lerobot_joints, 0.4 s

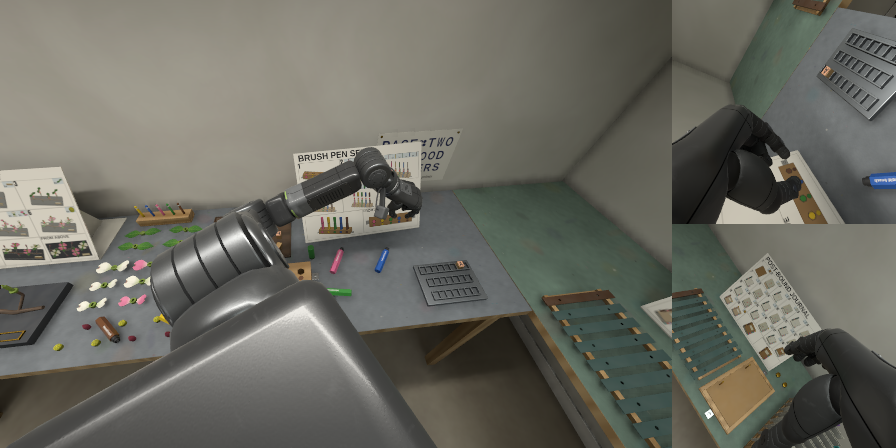R joints -7 119 22 99 109 -62 21, 443 -412 480, 0 0 -100, 100 0 0, 96, tips 15 -12 123, 21 106 124, 4 106 125, -13 107 122, -28 104 102. L joints 11 51 -4 110 53 -69 -21, 459 363 165, 17 20 -96, -82 58 -3, 11, tips 15 -28 124, 15 -66 125, 7 -43 74, -10 -41 66, -22 -39 59. Torso joints 381. Base. Head 57 48. Camera 34 65 671, 36 55 -75, 83 -55 0
{"right_j1.pos": -7.1, "right_j2.pos": 119.2, "right_j3.pos": 22.1, "right_j4.pos": 98.9, "right_j5.pos": 108.5, "right_j6.pos": -62.5, "right_j7.pos": 20.9, "right_grip.pos": 100, "right_thumb_x.pos": 14.9, "right_thumb_y.pos": -12.0, "right_thumb_z.pos": 123.1, "right_index_x.pos": 21.1, "right_index_y.pos": 105.6, "right_index_z.pos": 124.2, "right_middle_x.pos": 3.9, "right_middle_y.pos": 106.3, "right_middle_z.pos": 125.3, "right_ring_x.pos": -12.5, "right_ring_y.pos": 106.7, "right_ring_z.pos": 121.6, "right_little_x.pos": -28.2, "right_little_y.pos": 104.4, "right_little_z.pos": 102.2, "left_j1.pos": 11.4, "left_j2.pos": 50.7, "left_j3.pos": -4.4, "left_j4.pos": 110.0, "left_j5.pos": 53.3, "left_j6.pos": -69.0, "left_j7.pos": -20.7, "left_grip.pos": 12, "left_thumb_x.pos": 14.6, "left_thumb_y.pos": -28.2, "left_thumb_z.pos": 123.8, "left_index_x.pos": 14.9, "left_index_y.pos": -65.7, "left_index_z.pos": 125.4, "left_middle_x.pos": 6.5, "left_middle_y.pos": -43.3, "left_middle_z.pos": 74.2, "left_ring_x.pos": -10.0, "left_ring_y.pos": -40.7, "left_ring_z.pos": 66.1, "left_little_x.pos": -21.7, "left_little_y.pos": -39.3, "left_little_z.pos": 59.4, "t1.pos": 381.2, "forward.pos": 0.0, "left.pos": 0.0, "turn_left.pos": 0.0, "pan.pos": 56.6, "tilt.pos": 48.4}

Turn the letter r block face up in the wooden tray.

{"right_j1.pos": -7.1, "right_j2.pos": 119.2, "right_j3.pos": 22.1, "right_j4.pos": 98.9, "right_j5.pos": 108.5, "right_j6.pos": -62.5, "right_j7.pos": 21.0, "right_grip.pos": 100, "right_thumb_x.pos": 14.9, "right_thumb_y.pos": -12.0, "right_thumb_z.pos": 123.1, "right_index_x.pos": 21.1, "right_index_y.pos": 105.6, "right_index_z.pos": 124.3, "right_middle_x.pos": 3.9, "right_middle_y.pos": 106.3, "right_middle_z.pos": 125.3, "right_ring_x.pos": -12.6, "right_ring_y.pos": 106.7, "right_ring_z.pos": 121.6, "right_little_x.pos": -28.2, "right_little_y.pos": 104.3, "right_little_z.pos": 102.2, "left_j1.pos": -22.3, "left_j2.pos": 51.1, "left_j3.pos": 29.4, "left_j4.pos": 117.9, "left_j5.pos": 64.1, "left_j6.pos": -64.2, "left_j7.pos": -41.4, "left_grip.pos": 12, "left_thumb_x.pos": 14.8, "left_thumb_y.pos": -28.1, "left_thumb_z.pos": 123.8, "left_index_x.pos": 14.7, "left_index_y.pos": -65.4, "left_index_z.pos": 125.4, "left_middle_x.pos": 6.4, "left_middle_y.pos": -43.5, "left_middle_z.pos": 73.5, "left_ring_x.pos": -10.0, "left_ring_y.pos": -40.8, "left_ring_z.pos": 65.9, "left_little_x.pos": -21.4, "left_little_y.pos": -39.3, "left_little_z.pos": 59.4, "t1.pos": 381.1, "forward.pos": 0.0, "left.pos": -0.1, "turn_left.pos": 0.0, "pan.pos": 56.5, "tilt.pos": 48.4}
